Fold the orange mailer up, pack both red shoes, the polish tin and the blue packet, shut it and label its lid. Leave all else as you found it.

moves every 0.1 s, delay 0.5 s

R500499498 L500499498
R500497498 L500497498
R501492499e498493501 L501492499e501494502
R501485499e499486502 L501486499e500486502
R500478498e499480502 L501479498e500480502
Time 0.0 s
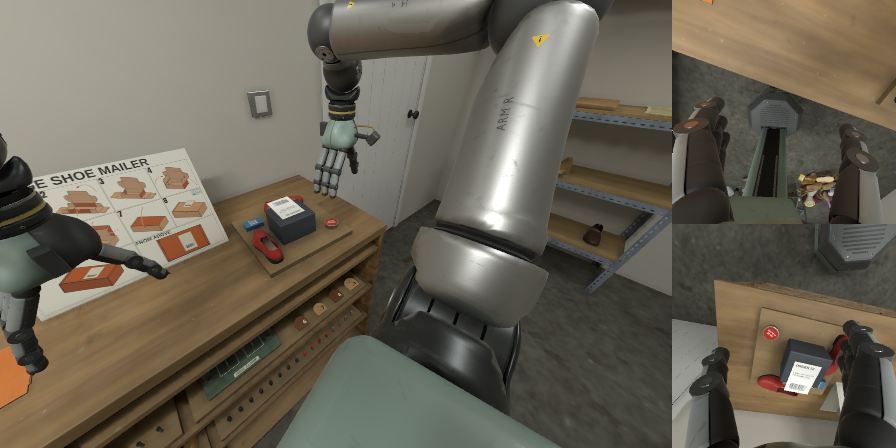C537 R504566383499600500447500416126t500425645i523574647m500574647r477574647e556492327 L418574294500600500554500584126t500576645i523426647m500426647r477426647e421495217 E442537

R500474498e497477500 L500475498e502478502
R500473498e496477499 L500473498e503478502
R501475498e497478500 L500475498e503479502
R500477499e498479501 L501477499e501479502
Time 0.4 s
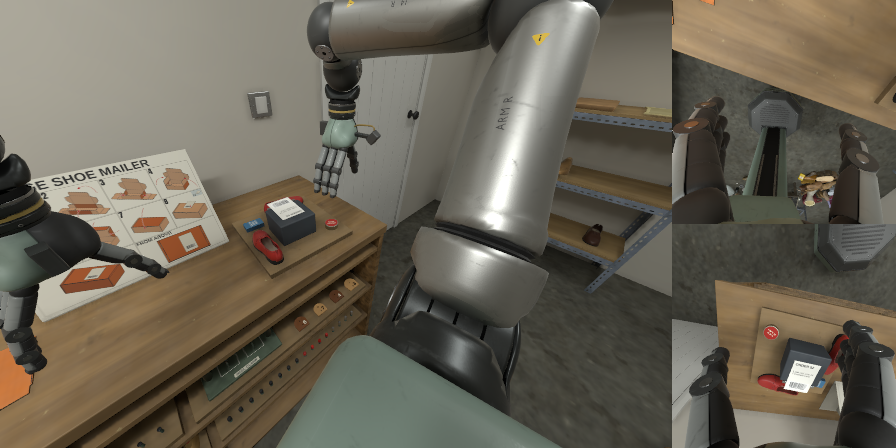C537 R504566383499600500447500415126t500425645i523574647m500574647r477574647e556492326 L418574294500600500554500584126t500576645i523426647m500426647r477426647e421495217 E442537

R500479499e498480502 L501480499e500480502
R500478498e498479501 L500479498e501480502
R501478498e498480501 L500479498e500481502
R501478498e499480501 L501479498e500481502
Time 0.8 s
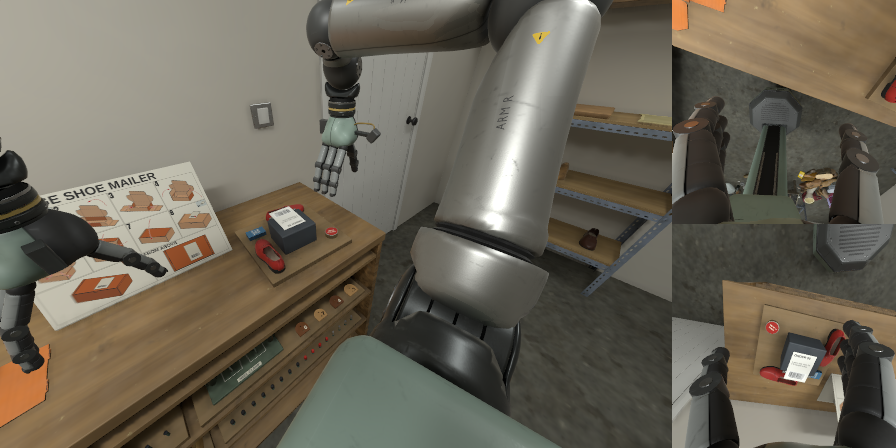C537 R504565383499600500447500415126t500425645i523574647m500574647r477574647e555491326 L418572294500600500554500584126t500576645i523426647m500426647r477426647e422494217 E442537

R500478498e498480502 L501479498e500480502
R500479498e498480502 L500479498e500480502
R500481499e499481503 L500481498e499481502
R501486499e501483504 L500486498e497484502
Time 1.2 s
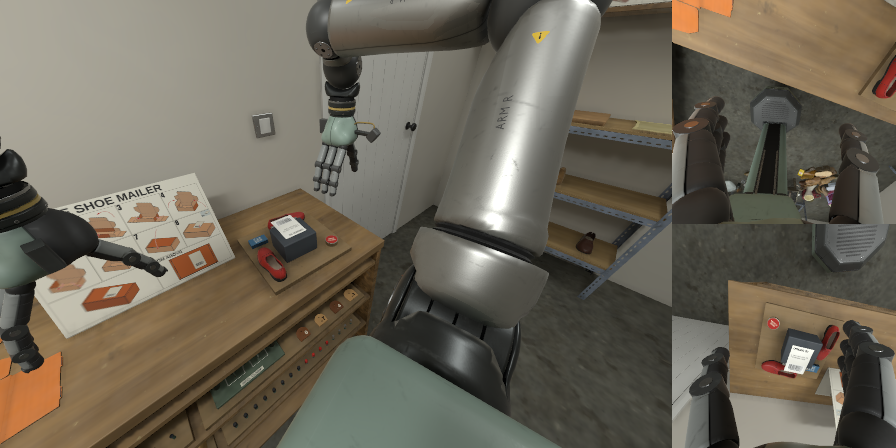C537 R504565383499600500447500415126t500425645i523574647m500574647r477574647e555491326 L418572294500600500554500584126t500576645i523426647m500426647r477426647e422494217 E442537

R501493498 Le498492502
L501498499
hold
hold
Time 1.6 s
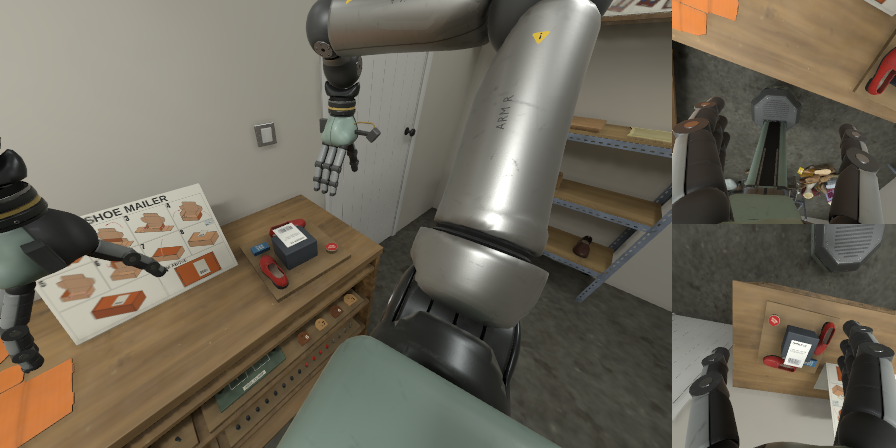C537 R503565383499600500447500415126t500425645i523574647m500574647r477574647e555492326 L418573294500600500554500584126t500576645i523426647m500426647r477426647e422494217 E442537

hold
hold
L500499498 B501503499
B504509498
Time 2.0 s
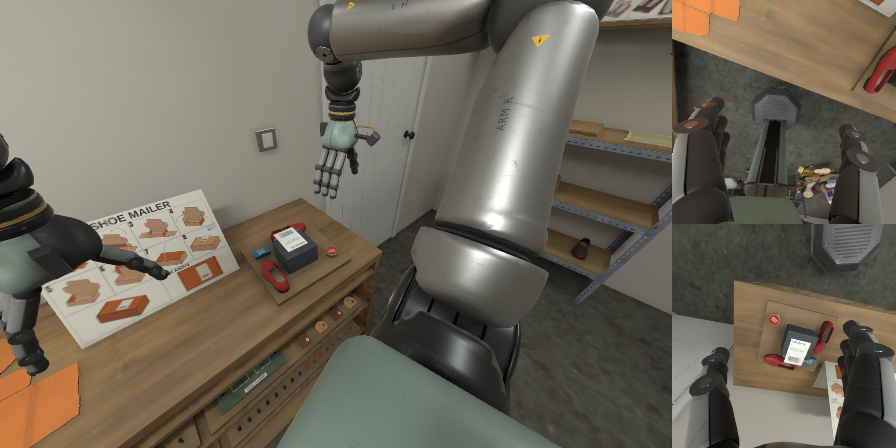C537 R504566383499600500447500415126t500425645i523574647m500574647r477574647e556492327 L418574294500600500554500584126t500576645i523426647m500426647r477426647e421495217 E442537

B507516496
B510523493
R497498496 B513530491
B517537490
B519542489
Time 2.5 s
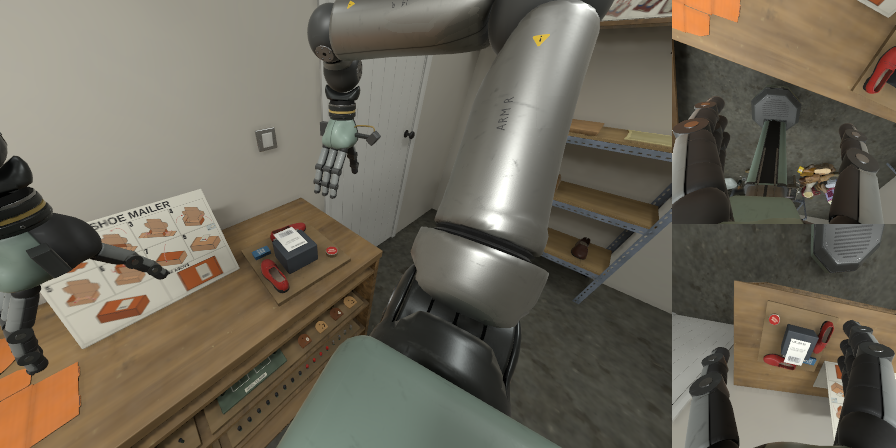C538 R503566383499600500447499416126t500425645i523574647m500574647r477574647e555492326 L417574294500600500554500584126t500576645i523426647m500426647r477426647e420495216 E442537

B521547487
B524552485
B526557484
B527560483
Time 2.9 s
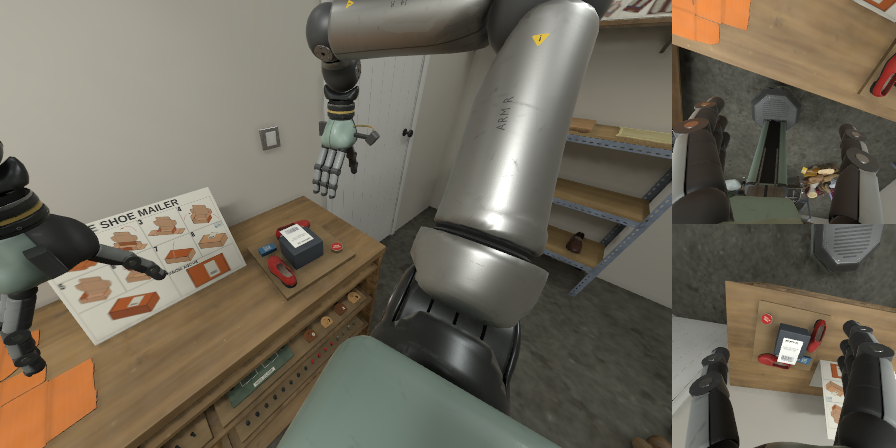C537 R503566382499600500447500415126t500425645i523574647m500574647r477574647e555492326 L417574294500600500554500584126t500576645i523426647m500426647r477426647e420495216 E442537

B528563482
B529564482
B529564482
B530565482
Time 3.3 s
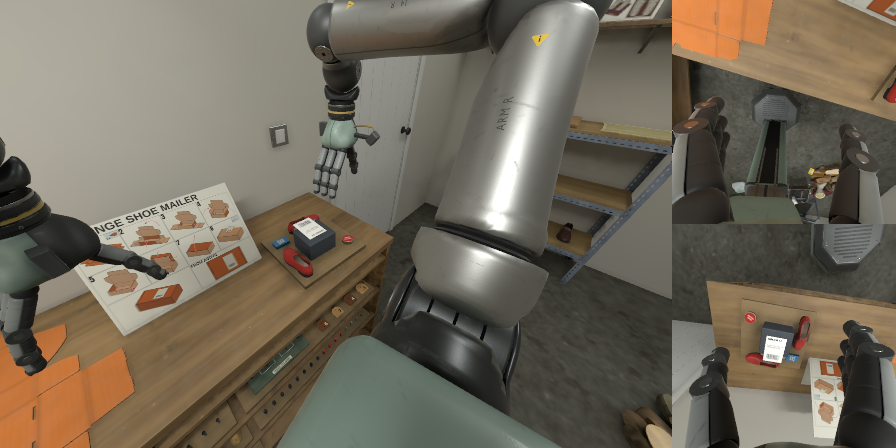C537 R503566382499600500447500415126t500425645i523574647m500574647r477574647e555492326 L417574294500600500554500584126t500576645i523426647m500426647r477426647e420495217 E442537

B529563482
B529564482
B528561483
B527559484
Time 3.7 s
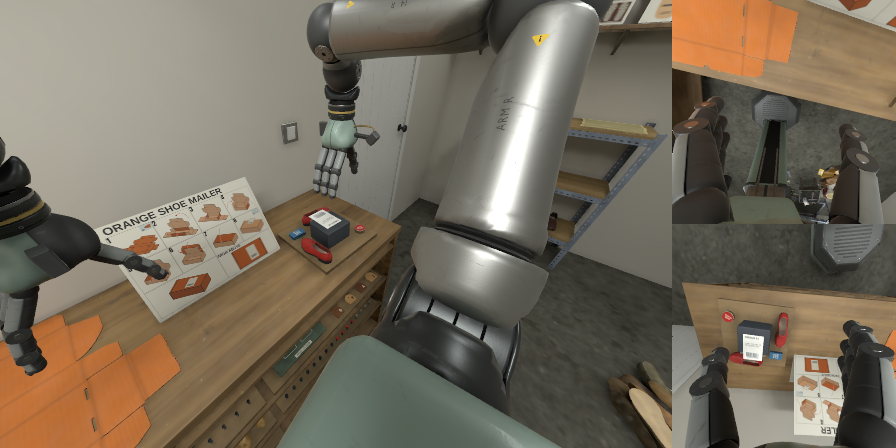C537 R503566383499600500447500415126t500425645i523574647m500574647r477574647e555492327 L417574294500600500554500584126t500576645i523426647m500426647r477426647e421495217 E442537

B525555485
B522548486
B520544487
B517538489
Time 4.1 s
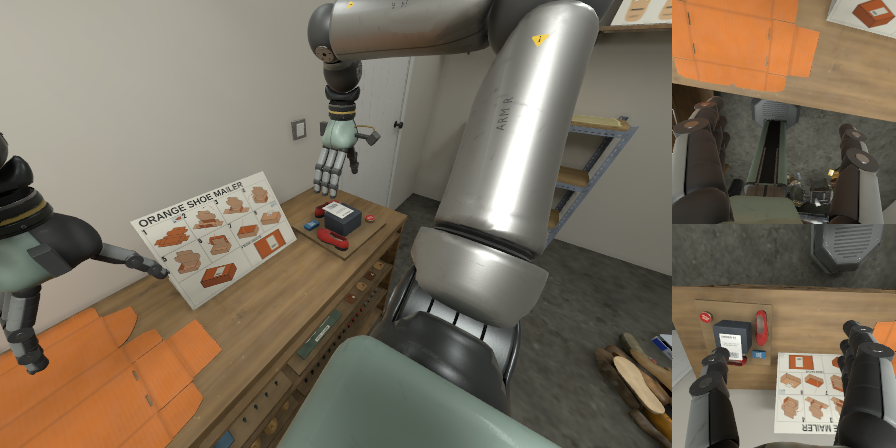C537 R504566383499600500447500415126t500425645i523574647m500574647r477574647e556492327 L418574294500600500554500584126t500576645i523426647m500426647r477426647e421495217 E442537

B514532491
B511526493
B508519495
B505512497
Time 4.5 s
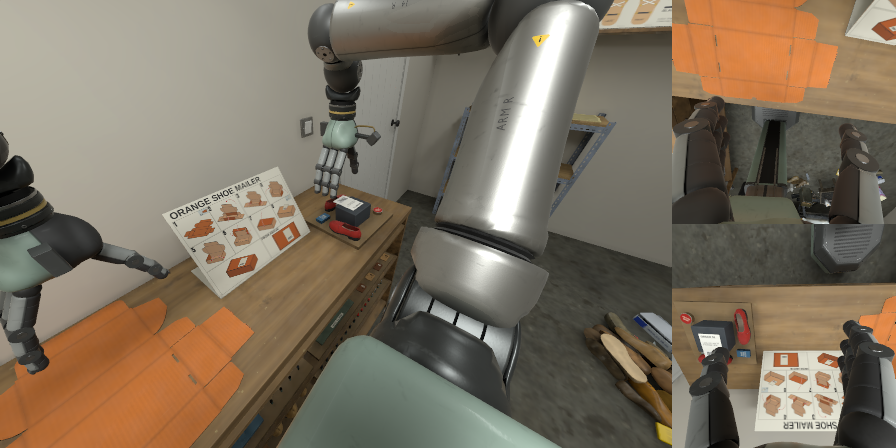C537 R504566383500600500447500415126t500425645i523574647m500574647r477574647e557492327 L418574295500600500554500584126t500576645i523426647m500426647r477426647e422495218 E442537

hold
hold
hold
B500500500 E507502
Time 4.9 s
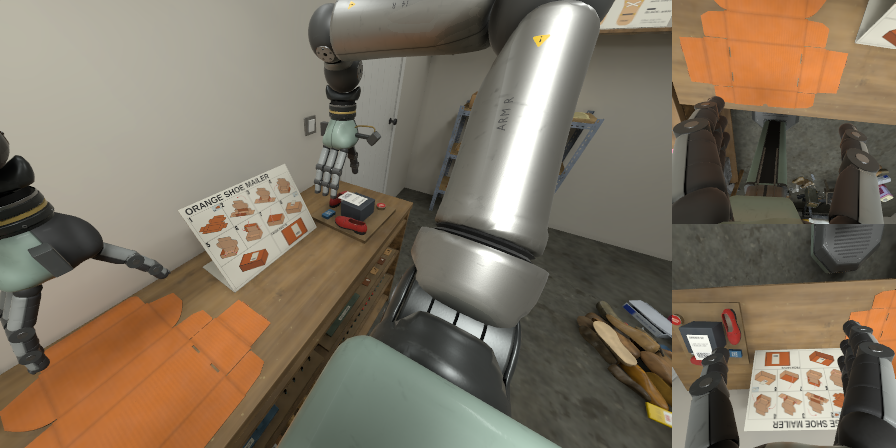C537 R504566383500600500447500416126t500425645i523574647m500574647r477574647e557492327 L418574295500600500554500584126t500576645i523426647m500426647r477426647e422495218 E442537

E529508
E561517
E595526
E621533
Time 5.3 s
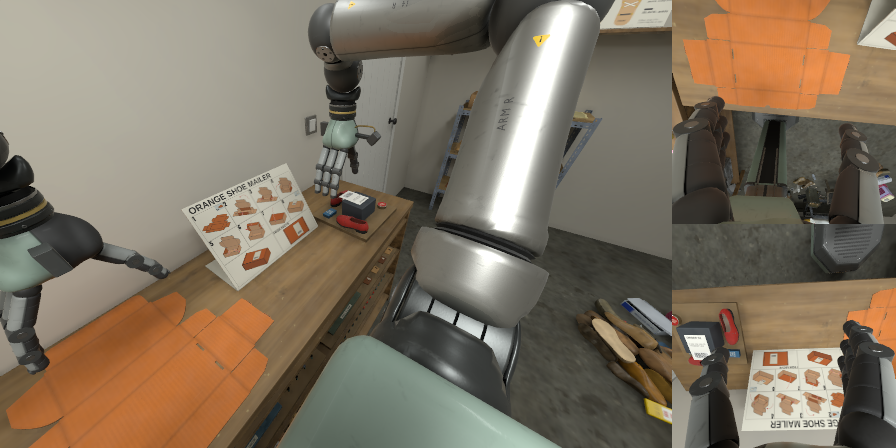C537 R504566383499600500447500416126t500425645i523574647m500574647r477574647e556492326 L418574294500600500554500584126t500576645i523426647m500426647r477426647e421495217 E442537

E637537
E637538
E623534
E597527
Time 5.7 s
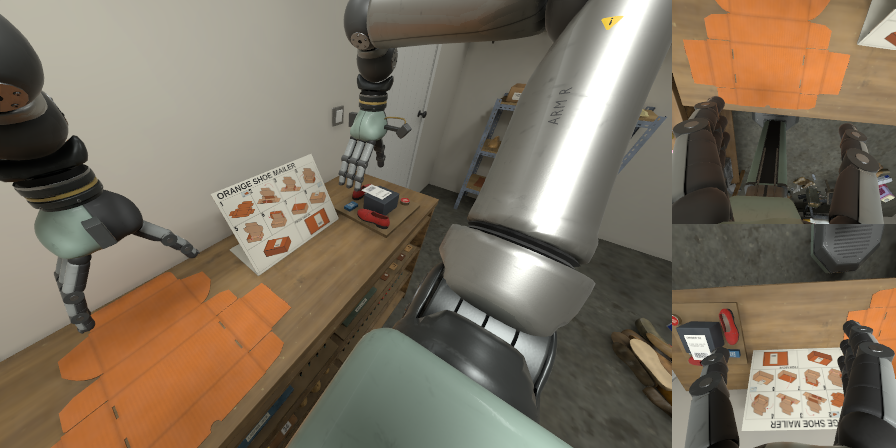C541 R536565379500600500430500428126t500425645i523574647m500574647r477574647e576491313 L434573311500600500570500571126t500576645i523426647m500426647r477426647e421493234 E454540

E562517
hold
hold
hold
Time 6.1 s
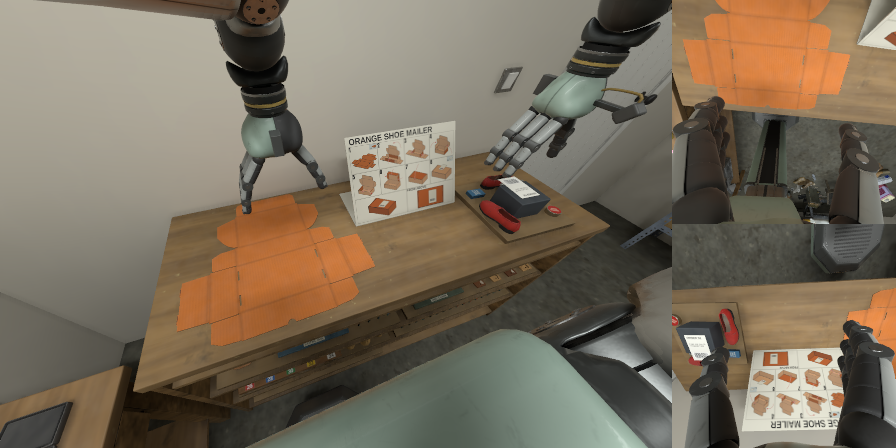C550 R614561336500600500402500478126t500425645i523574647m500574647r477574647e611487260 L491569335500600500598500521126t500576645i523426647m500426647r477426647e438490278 E488549

hold
hold
hold
L490516493501488500500e488505507
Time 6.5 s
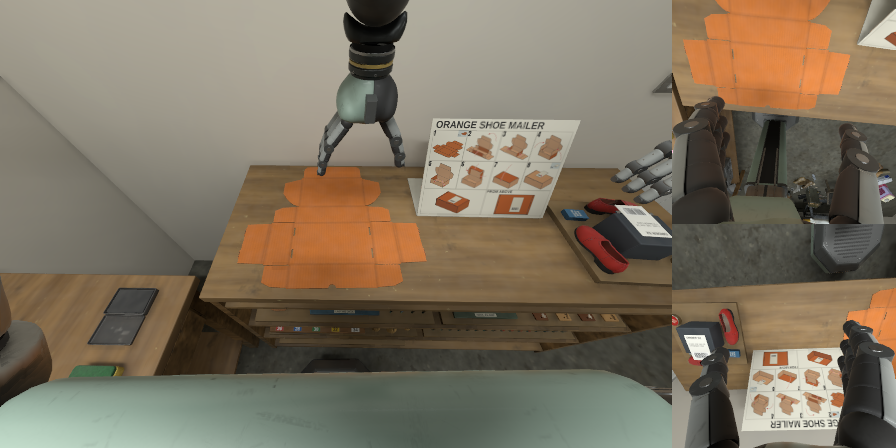C553 R634560311500600500400500499126t500425645i523574647m500574647r477574647e615486237 L514568336500600500600500500126t500576645i523426647m500426647r477426647e450489291 E500553

L482533487501475500500e474510513
L479539485501470499500e471516517
L479539485502470499500
L479539484502470500500
L480538485501471500500
L480539485501470499500
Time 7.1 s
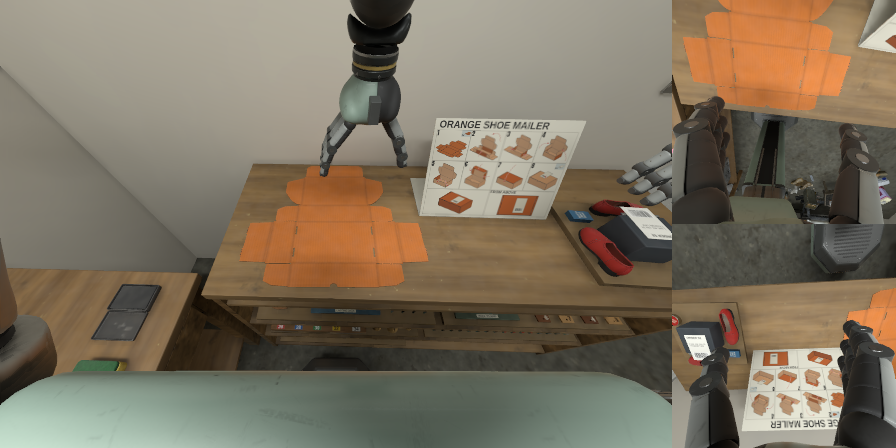C553 R635560310500600500400500500126t500425645i523574647m500574647r477574647e615486236 L511573334500600501599500512126t500576645i523426647m500426647r477426647e444490294 E500553

L480539485501470499500
L479539484502470499500
L479540484502470499500e485522511
L479539485501470498500e487522510
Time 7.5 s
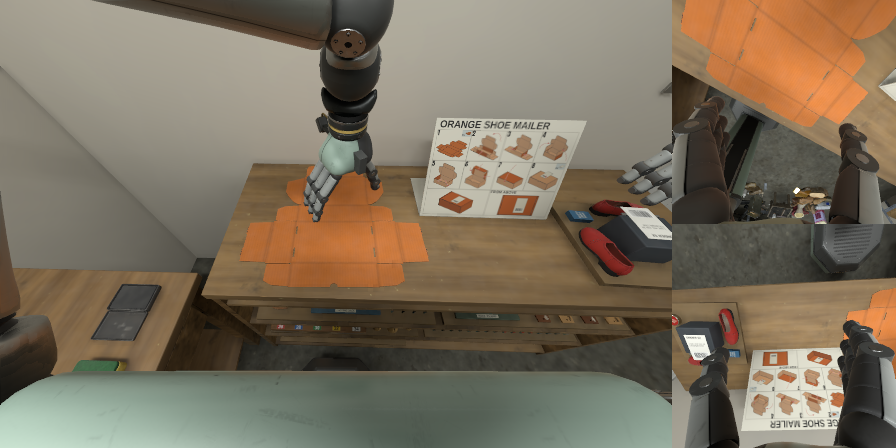C553 R635560310500600500400500500126t500425645i523574647m500574647r477574647e615486236 L503590328500600503584499555126t500576645i523426647m500426647r477426647e434499301 E500553

L480538485501471498500
L480539485502471499500
L481537486502472499500
L487522491501482499500
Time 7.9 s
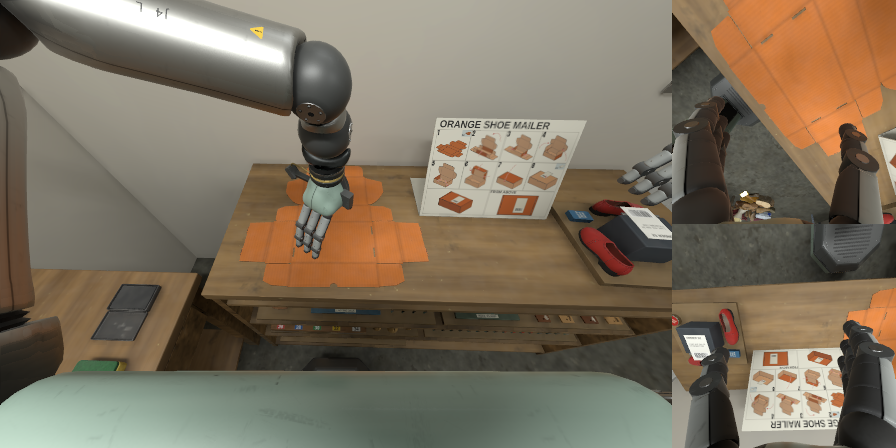C553 R635560310500600500400500500126t500425645i523574647m500574647r477574647e615486236 L496605322500600504557497582126t500576645i523426647m500426647r477426647e427508306 E500553

L496506497
hold
hold
L499499499
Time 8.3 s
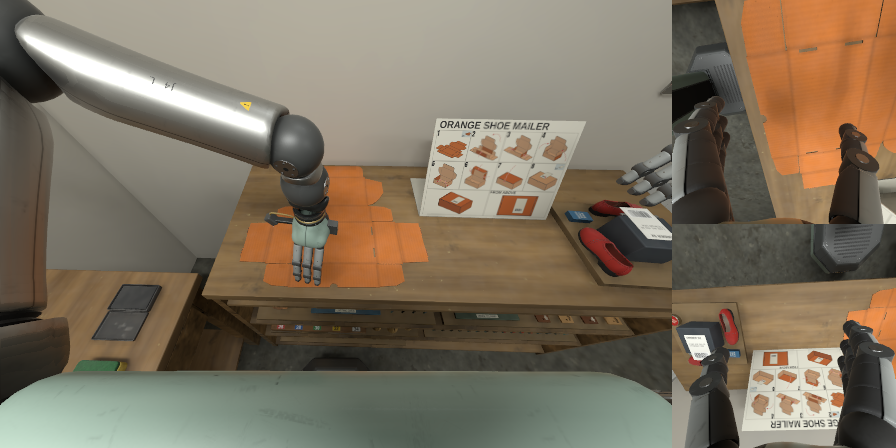C553 R635560310500600500400500500126t500425645i523574647m500574647r477574647e616486236 L486625316499600507510493599126t500576645i523426647m500426647r477426647e421521311 E500553

hold
L497499499
hold
hold
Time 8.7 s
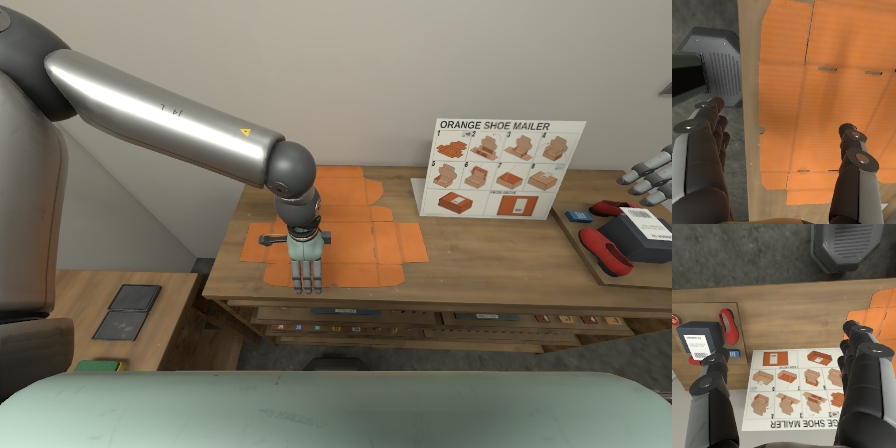C553 R635560310500600500400500500126t500425645i523574647m500574647r477574647e616486236 L485629314499600507500493600126t500576645i523426647m500426647r477426647e420523312 E500553

L499499499
hold
hold
hold
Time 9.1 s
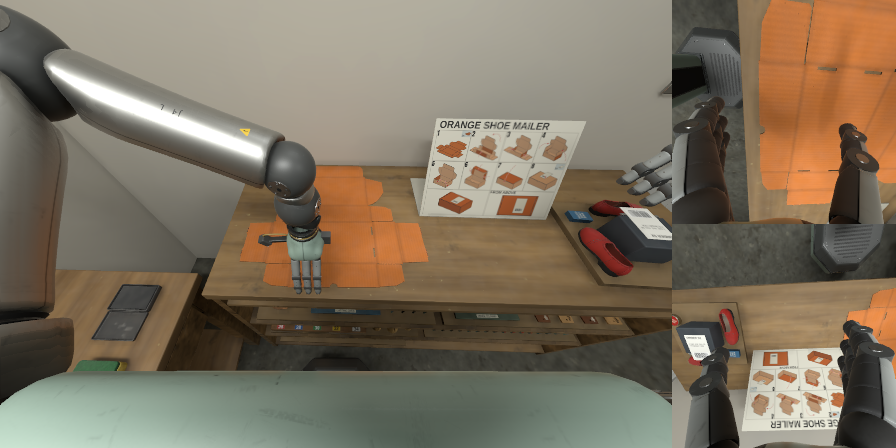C553 R635560310500600500400500500126t500425645i523574647m500574647r477574647e616486236 L484629314499600507500493600126t500576645i523426647m500426647r477426647e420523311 E500553

R499501497500501501500
R500504495500502502500
R501507493500503503500
R502510491500504504500
R502514490500504505500
R501518488500505507500
R501521487499507508500
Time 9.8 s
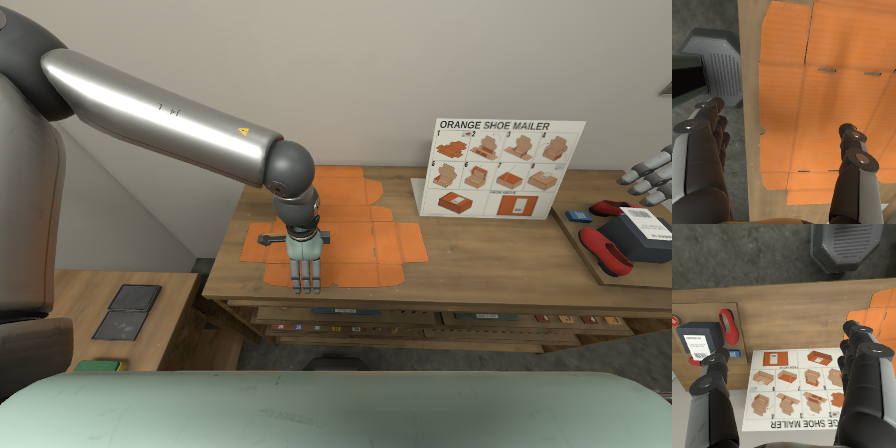C553 R635561310499600500400499501126t500425645i523574647m500574647r477574647e617487236 L484629314499600507500493600126t500576645i523426647m500426647r477426647e420523311 E500553

R500524487499508509500
R498527488500508510500
R497530490500508511500
R496532492500508511500 L499499498
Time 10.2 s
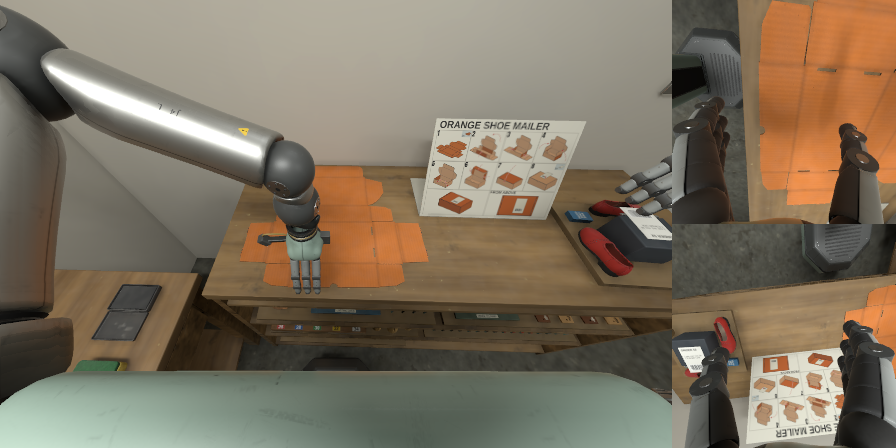C553 R636567306492600500401492507126t500425645i523574647m500574647r477574647e622492232 L484629314499600507500493600126t500576645i523426647m500426647r477426647e420523312 E500553

R494534495500508511500
R491536499500508512500
R487539503500508512500e519541500
R483540507500507512500e518544503
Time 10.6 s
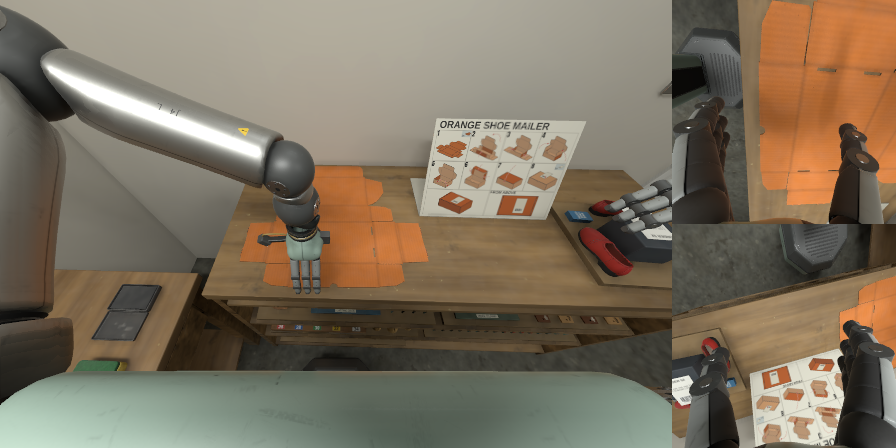C553 R636578302477597502404477518126t500425645i523574647m500574647r477574647e631503228 L484629315499600507500493600126t500576645i523426647m500426647r477426647e419523311 E500553

R477541512499506512500e518550508
R471540516499505511500e515550512
R463539520498503512500e512551519
R456536523497502511500e508548525
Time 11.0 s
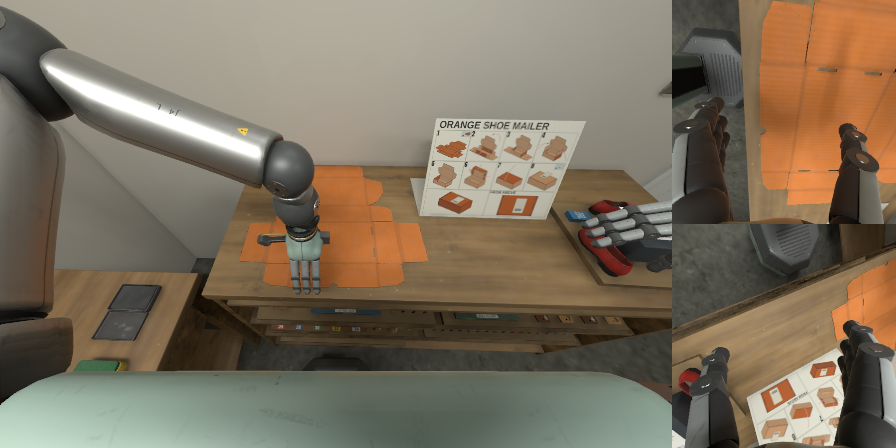C553 R633594301460592505413461530126t500425645i523574647m500574647r477574647e639518225 L484628314499600507500493600126t500576645i523426647m500426647r477426647e419523312 E500553

R451533525497500510500e503543530
R445529527497498509500e500543535
R440525528497497507500e496541541
R436519528497495506500e491533546
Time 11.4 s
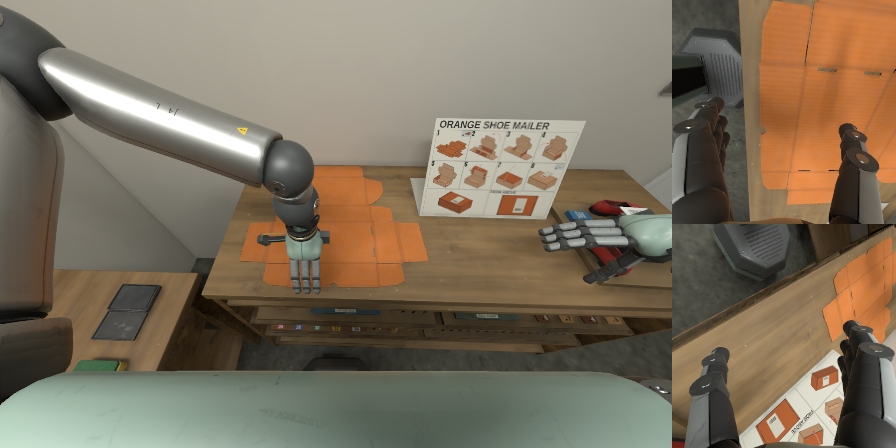C553 R622612307445583508424446538126t500425645i523574647m500574647r477574647e645540230 L484628314499600507500493600126t500576645i523426647m500426647r477426647e419522312 E500553

R432515527497494504500e487527551
R432510525497493501500e482520551
R432506521498492500500e479514553
R433503519498491498500e474506553
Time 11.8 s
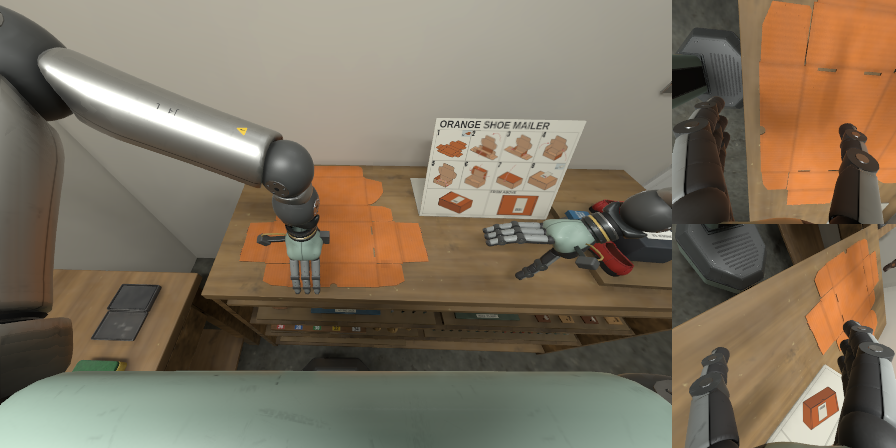C553 R600626318433574503433438540126t500425645i523574647m500574647r477574647e645558245 L484628314499600507500493600126t500576645i523426647m500426647r477426647e419522311 E500553

R437500516499491495500e471499552
R438498513500491493500e468492550
R443497510501491492500e466487547
R450496509502492490500e464483542
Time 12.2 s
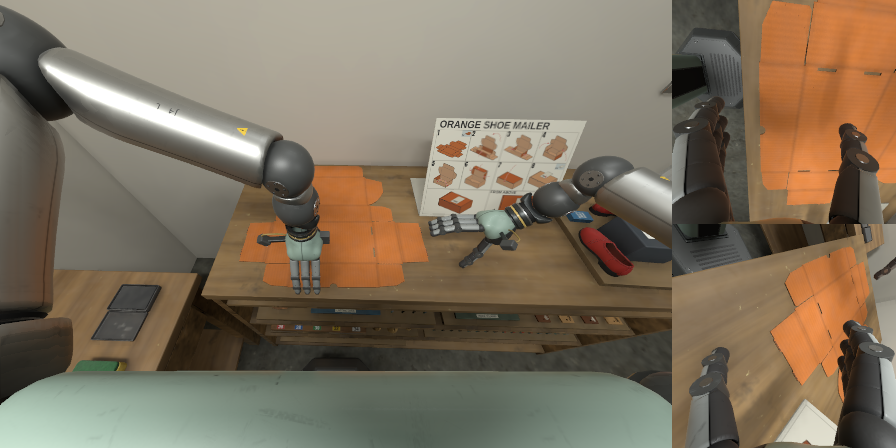C553 R571632330430571492432437537126t500425645i523574647m500574647r477574647e638567267 L484628314499600507500493600126t500576645i523426647m500426647r477426647e419522311 E500553

R455495507504492489500e462480541
R462495506505493488500e462477535
R467496506505494487500e461472532
R473496507506495487500e462470526 Le499501499
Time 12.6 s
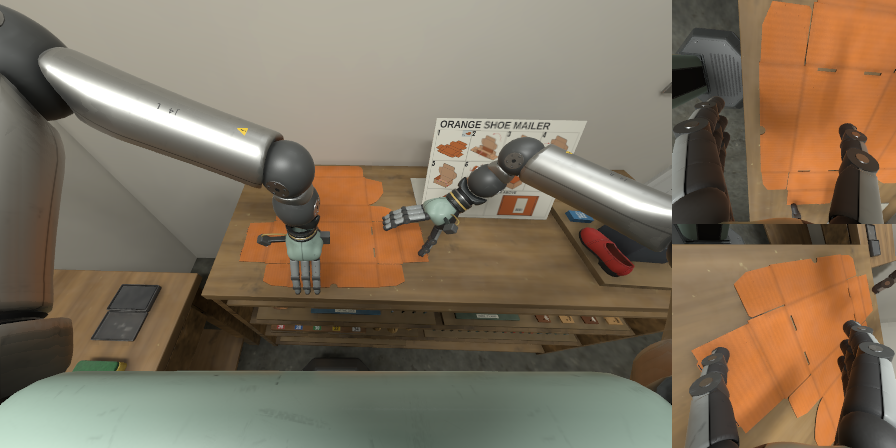C553 R544632337437575481423443528126t500425645i523574647m500574647r477574647e625564289 L484628314499600507500493600126t500576645i523426647m500426647r477426647e420522311 E500553

R478495507507496487500e463470521
R483494508508496487500e464469517
R488496508508497488500e464472513
R490493509508498489500e468471509
